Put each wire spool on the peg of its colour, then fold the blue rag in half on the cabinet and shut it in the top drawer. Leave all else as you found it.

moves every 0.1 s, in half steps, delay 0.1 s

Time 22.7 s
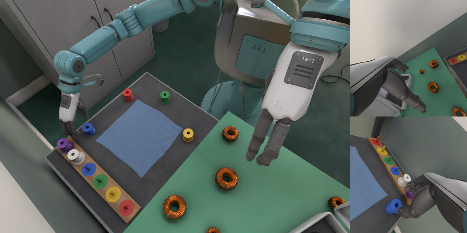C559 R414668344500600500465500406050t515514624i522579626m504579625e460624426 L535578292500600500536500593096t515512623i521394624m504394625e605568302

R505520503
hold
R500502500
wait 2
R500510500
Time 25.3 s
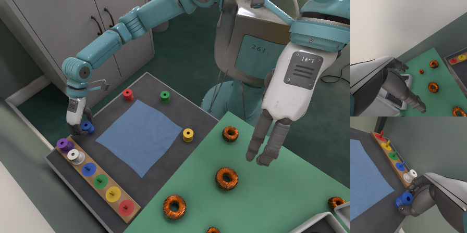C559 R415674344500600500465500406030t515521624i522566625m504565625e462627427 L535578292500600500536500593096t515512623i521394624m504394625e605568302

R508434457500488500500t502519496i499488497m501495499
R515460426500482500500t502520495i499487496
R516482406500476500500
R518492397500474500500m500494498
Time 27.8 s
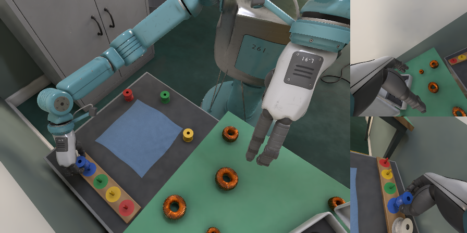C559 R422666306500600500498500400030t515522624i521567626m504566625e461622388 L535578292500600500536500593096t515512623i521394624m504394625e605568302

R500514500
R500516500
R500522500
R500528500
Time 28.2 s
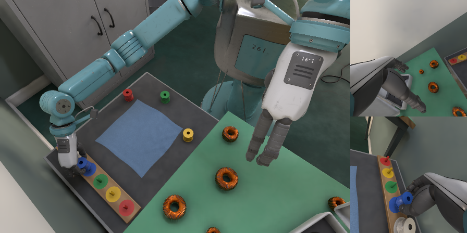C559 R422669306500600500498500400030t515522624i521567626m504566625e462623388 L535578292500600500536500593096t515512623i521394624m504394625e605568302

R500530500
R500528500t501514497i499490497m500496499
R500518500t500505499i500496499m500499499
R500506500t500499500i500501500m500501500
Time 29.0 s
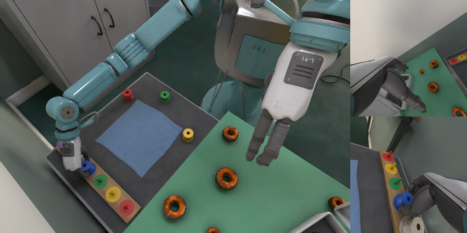C559 R422676306500600500498500400034t514519624i521569626m504567625e463624386 L535578292500600500536500593096t515512623i521394624m504394625e605568302

Rt501492500i500510500m500511500
R500498500t501495500
R500482500t501499500
R503462503500498502500t500501500
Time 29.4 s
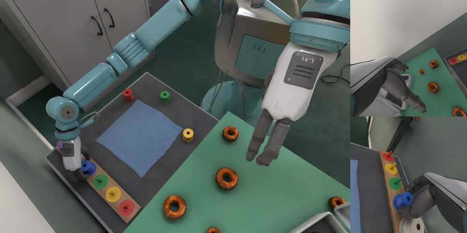C559 R423675306500600500498500400050t515513624i521578626m503578625e463624386 L535578292500600500536500593096t515512623i521394624m504394625e605568302

R517450520500490502500
R538452544500482500500m501500500
R555468565500474498500
R568488578500470498500
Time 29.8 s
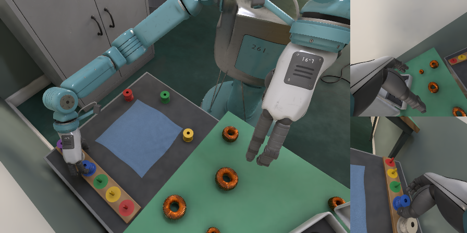C559 R426666311499600500505500400051t515514624i521579626m504579625e461625394 L535579292500600500536500593096t515512623i521394624m504394625e605568302

R574500585500466498500
R575502587501466498500
R575502587501466498500
R576502584501464498500
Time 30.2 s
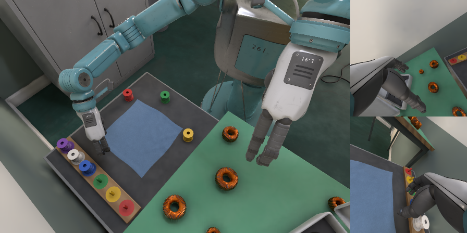C559 R441665328499600500527500404051t515514624i521579626m504579625e459626415 L535578292500600500536500593096t515512623i521394624m504394625e605568302

R574502585501464498500
R575502587500466498500
R575502587500466500500
R574502585502466500500e529500569
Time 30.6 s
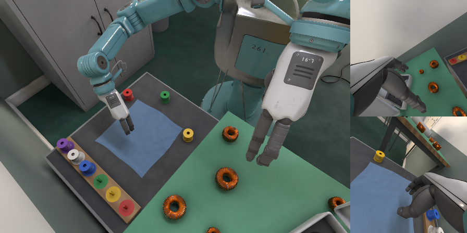C559 R456665345500600499550500414051t515514624i521579626m504579625e461624433 L535579292500600500536500593096t515512623i521394624m504394625e605568302

R574502585501466498500
R574502585501466498500
R575502587502464500500
R574502585502466500500
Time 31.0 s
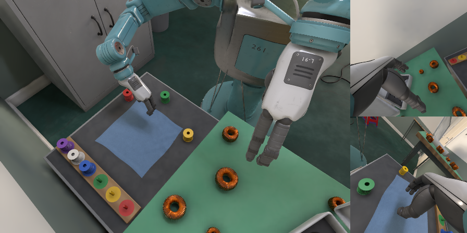C559 R472665363499600500570500428051t515514624i521579626m504579625e468624447 L535578292500600500536500593096t515512623i521394624m504394625e605568302

R564508577501470498500
R552516563500474498500
R534524539500484498500
R517530519502492500500
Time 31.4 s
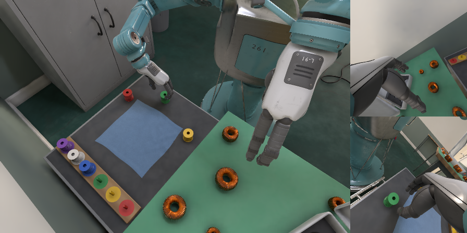C559 R486667379500600499584500446051t515514624i521579626m504579625e478625458 L535578292500600500536500593096t515512623i521394624m504394625e605568302

R506522507
R500510502
hold
hold
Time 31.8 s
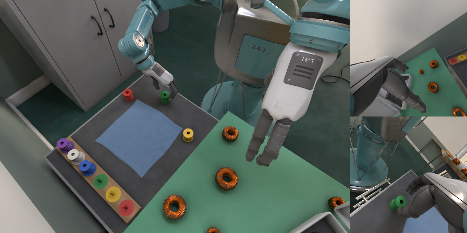C559 R488671382500600500586500449051t515514624i521579626m504579625e480625460 L535579292500600500536500593096t515512623i521394624m504394625e605568302

hold
R500508500
R500518500t500503500i500497500m500497500
R500526500t500505500i500495500m500495500
R500526500t500505500i500494500m500495500
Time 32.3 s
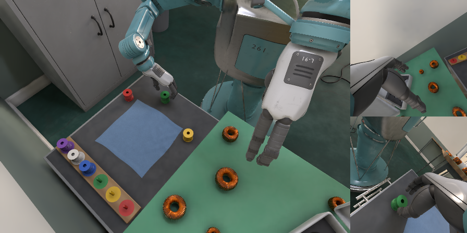C559 R488673382500600500586500449050t515514624i521579626m504579625e480626460 L535578292500600500536500593096t515512623i521394624m504394625e605568302

R500524500t500505500i500494500m500495500
R500520500t500504500i500493500m500495500
R500514500t500504500i500493500m500495500
R500508500t500504500i500493500m500495500
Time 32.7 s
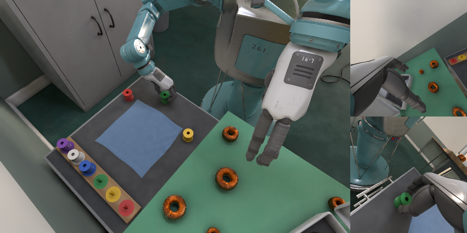C559 R488678382500600500586500449037t515520624i521571626m505572625e481627460 L535578292500600500536500593096t515512623i521394624m504394625e605568302

R500506500t500499500i500498499m500495500
Rt500501500i500496499m499500500
R498504500t500509498i499492498m500499499
Rt501517496i499489497m500497498
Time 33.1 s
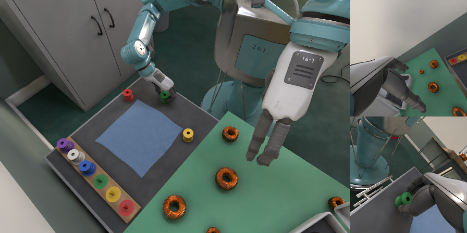C559 R488679382500600500586500449033t515520625i522568626m504568626e481627459 L535578292500600500536500593096t515512623i521394624m504394625e605568302

Rt501520495i499487496m500495498
R500502500t502520495i499486496
Rm500495498
Ri499486496
R500498500
R500480500
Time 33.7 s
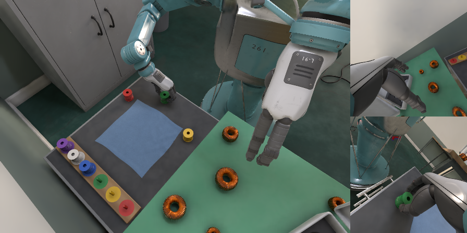C559 R488680382500600500586500449030t515522624i521567625m504568624e481627459 L535578292500600500536500593096t515512623i521394624m504394625e605568302

R500456500
R497432495500502500500
R490422486500506500500
R474438459500514500500
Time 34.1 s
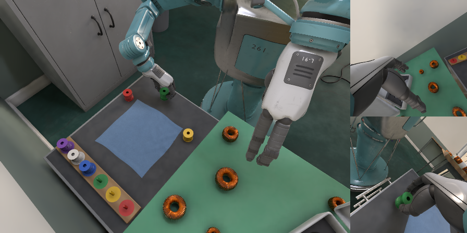C559 R488671382500600500586500448030t515522624i521567625m504568624e480625460 L535578292500600500536500593096t515512623i521394624m504394625e605568302

R456464430500524500500
R445484410500530500500
R442494405500532500500
R440498405498534500500
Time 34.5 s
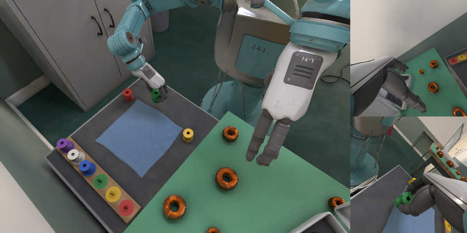C559 R480662369500600501577501436030t515522624i521567625m504568624e470623451 L535579292500600500536500593096t515512623i521394624m504394625e605568302

R440500405498534500500e461494433
R440500405498534500500
R440500404498534500500
R441500403498534500500 L500500500
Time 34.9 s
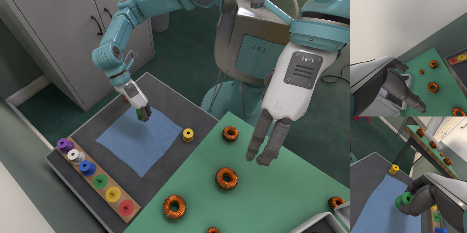C559 R467662349500600501559500419030t515522624i521567625m504568624e460620436 L535579292500600500536500593096t515512623i521394624m504394625e605568302

R441500403498534500500
R441500403499534502500
R442500405499534502500
R444500405498532500500
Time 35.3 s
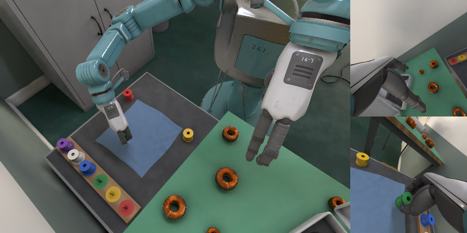C559 R455661329500600501537500407030t515522624i521567625m504568624e458624418 L535579292500600500536500593096t515512623i521394624m504394625e605568302

R443500403498532500500
R443502403500532502500
R445502408500532502500
R455504425499526502500
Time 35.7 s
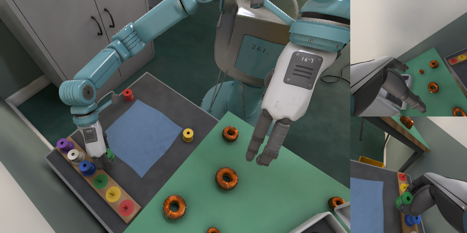C559 R442661309501600501514500401030t515522624i521567625m504568624e460625398 L535579292500600500536500593096t515512623i521394624m504394625e605568302

R467510442499520502500
R483518465499512502500
R494522483
R499516496
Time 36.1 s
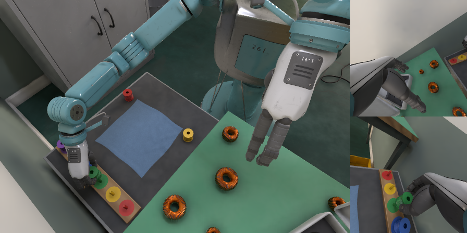C559 R435663296501600500499500400030t515522624i521567625m504568624e463623384 L535579292500600500536500593096t515512623i521394624m504394625e605568302

hold
R500502500
R500502500
hold
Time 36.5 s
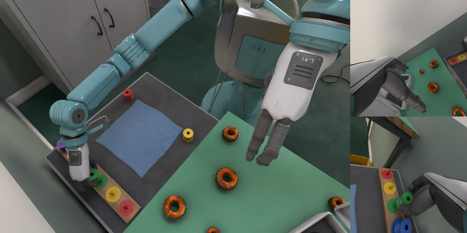C559 R434665296500600500499500400030t515522624i521567625m504568624e464623384 L535579292500600500536500593096t515512623i521394624m504394625e605568302

hold
R501504498
R501508498
R500510498
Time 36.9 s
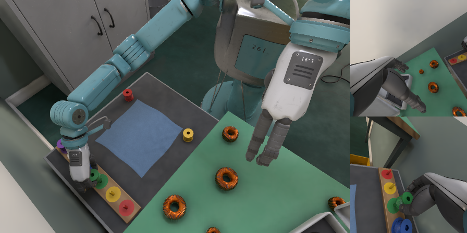C559 R435666296500600500499500400030t515522624i521567625m504568624e464623383 L535579292500600500536500593096t515512623i521394624m504394625e605568302

R500512500
R500512500
R500514500
R500522500
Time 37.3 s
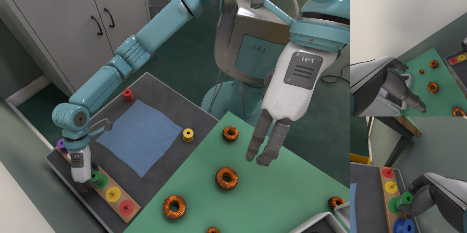C559 R435668295500600500499500400030t515522624i521567625m504568624e465624383 L535579292500600500536500593096t515512623i521394624m504394625e605568302

R500530500
R500530500
R500526500t501515496i499489497m501496499
R500518500t500505499i500496499m500499500
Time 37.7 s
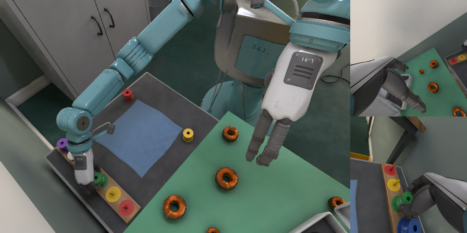C559 R435674296500600500499500400030t515522624i521567625m504568624e466625383 L535579292500600500536500593096t515512623i521394624m504394625e605568302

Rt500499500i500501500m500501500
Rt500499500m500501500
Rt500499500i500502500m500502500
Rt500498500i500502500m500503500
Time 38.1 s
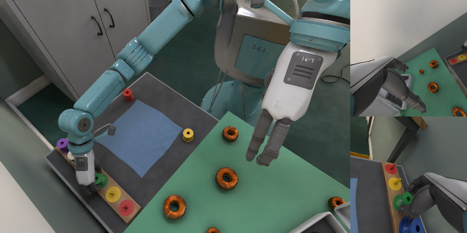C559 R435675295500600500499500400034t515520624i521569626m504569625e466626382 L535579292500600500536500593096t515512623i521394624m504394625e605568302

Rt500495500i500508500m500506500
Rt500492500i500510500m500508500
Rt500495500m500507500
R500486500t500498500
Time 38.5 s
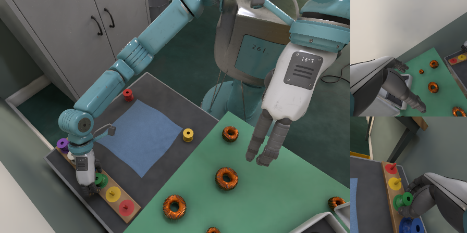C559 R435675296500600500499500400047t515514624i522577626m504576625e466626382 L535579292500600500536500593096t515512623i521394624m504394625e605568302

R500468502
R502452518
R506448544
R511462571
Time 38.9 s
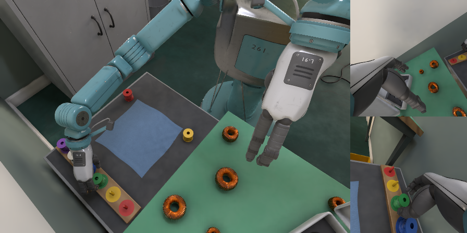C559 R435668298500600500499500400051t515514624i522579626m504579625e465625385 L535579292500600500536500593096t515512623i521394624m504394625e605568302

R514484591
R516500601
R517502603
R517502603
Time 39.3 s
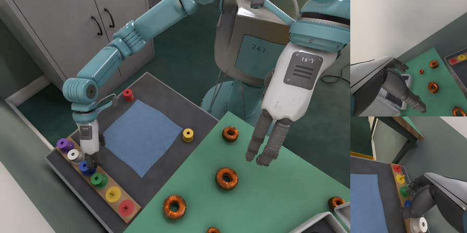C559 R438665317499600499499499400051t515514624i522579626m504579625e460627405 L535579292500600500536500593096t515512623i521394624m504394625e605568302

R517502603
R517502603
R517500603e512468602
R518500601e529488594
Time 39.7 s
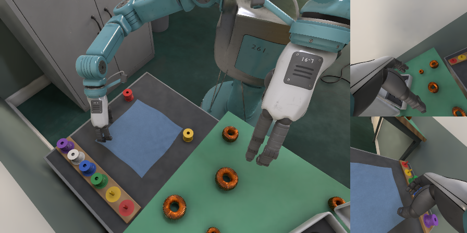C559 R442665339499600499499499400051t515514624i522579626m504579625e458621430 L535579292500600500536500593096t515512623i521394624m504394625e605568302

R517504603
R515504603
R513502606
R515502605
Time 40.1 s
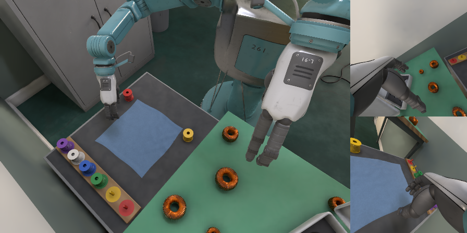C559 R445665360500600499499499400051t515514624i522579626m504579625e467621449 L535579292500600500536500593096t515512623i521394624m504394625e605568302

R515504605
R514512591
R510522574
R505528546
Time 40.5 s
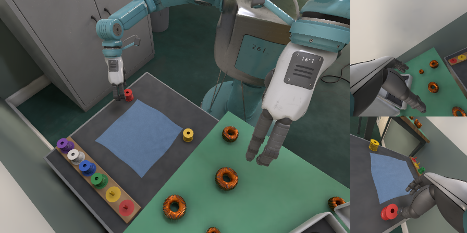C559 R448666380499600499499499400051t515514624i522579626m504579625e483624463 L535579292500600500536500593096t515512623i521394624m504394625e605568302

R503530522
R502522508
R500510502
hold
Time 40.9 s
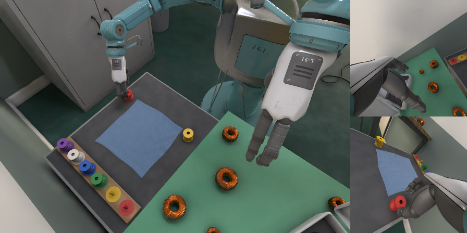C559 R449671385500600500499500400051t515514624i522579626m504579625e488625466 L535579292500600500536500593096t515512623i521394624m504394625e605568302

R500502500
hold
hold
R500508500
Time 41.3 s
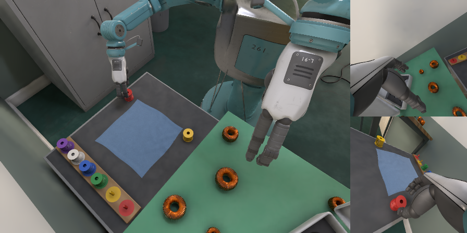C559 R449671385500600500499500400051t515514624i522579626m504579625e488625466 L535579292500600500536500593096t515512623i521394624m504394625e605568302

R500518500t501504500i500497500m500498500
R500524500t501506500i500495500m500496500
R500526500t500506500i500495500m500496500
R500524500t500504500i500495500m500496500
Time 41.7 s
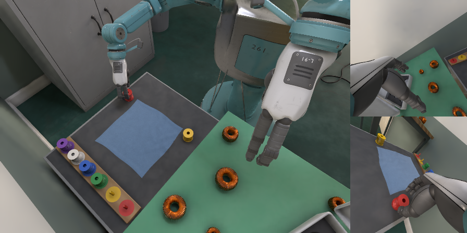C559 R449675385500600500499500400044t515518624i522576626m504576625e489626466 L535579292500600500536500593096t515512623i521394624m504394625e605568302

R500520500t500504500i500494500m500496501
R500514500t500499500i500494500m500496501
R500510500i500494500m500495500
R500506500i500499500m500494500
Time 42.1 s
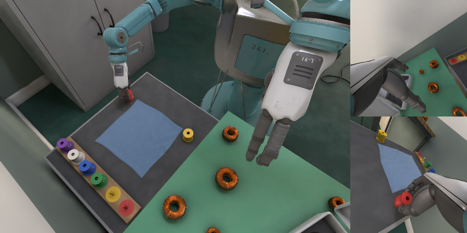C559 R449679385500600500499500400036t515520624i522570626m504572626e490628465 L535579292500600500536500593096t515512623i521394624m504394625e605568302

R500504500m500494500
Rm500495500
R500502500t500501500i500498500m500499500
Rt500507499i499494499m500498499
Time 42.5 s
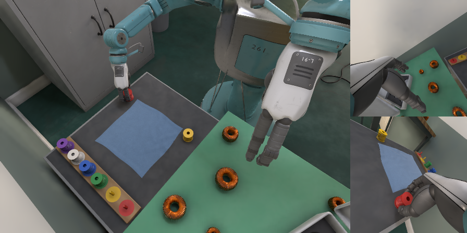C559 R449680385500600500499500400035t515518624i522569626m504566626e490628465 L535579292500600500536500593096t515512623i521394624m504394625e605568302

Rt501511498i499493498
Ri499494498m500497498
Rt501512498i500493498m501496498
R500496500t501513498i500491498
R500478500
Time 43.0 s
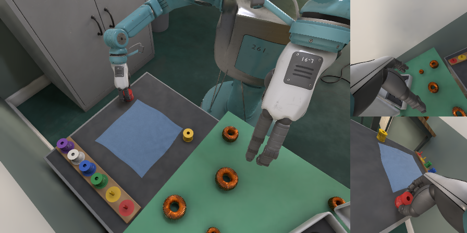C559 R449680385500600500499500400031t515520624i521567625m504566625e490628465 L535579292500600500536500593096t515512623i521394624m504394625e605568302

R500456500t501515498i499490498m500495499
R501434496t501515497
R501424485
R503438452t501517496i500488496m500494498
